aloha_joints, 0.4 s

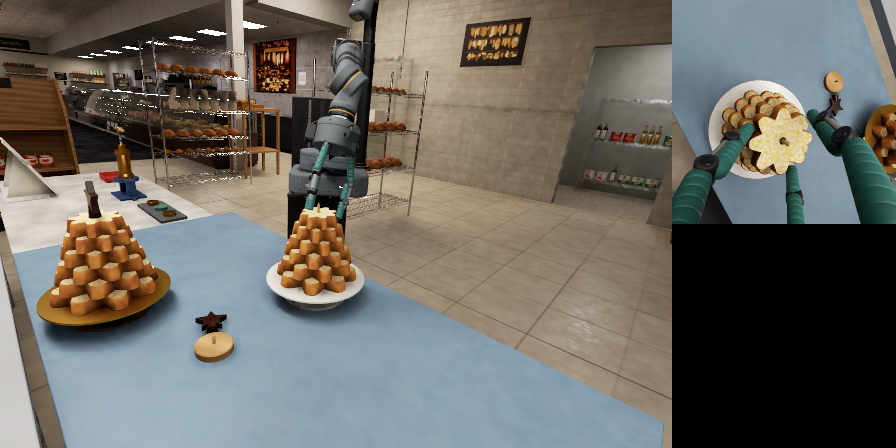R joints -35 34 16 103 -28 47 113, 635 44 1020, 38 -17 -91, 83 -36 41, 80. Torso joints 728. Camera 1381 80 1249, -94 0 -33, -2 100 6
[-0.605, 0.588, 0.281, 1.794, -0.495, 0.812, 1.973, 0.62, 0.728]

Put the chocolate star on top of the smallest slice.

[-0.605, 0.588, 0.281, 1.794, -0.495, 0.813, 1.973, 0.73, 0.728]
